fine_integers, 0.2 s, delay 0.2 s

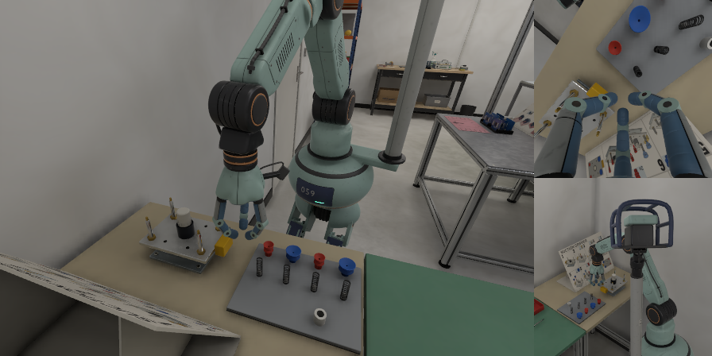R 518 27 122, 1 -1 -100, 86 50 0, 18, tips 0 -18 145, 15 9 145, -14 8 145. Base. Camera 839 289 469, -74 -47 -48, -55 84 2
51846,2744,12177,15630,27140,-9,1816,0,-1761,14543,1499,864,14521,-1421,806,14508,0,0,0

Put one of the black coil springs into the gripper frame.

51382,6412,9814,5455,30829,34,2535,0,-2091,14671,1798,1053,14710,-1781,991,14708,-6,18,0
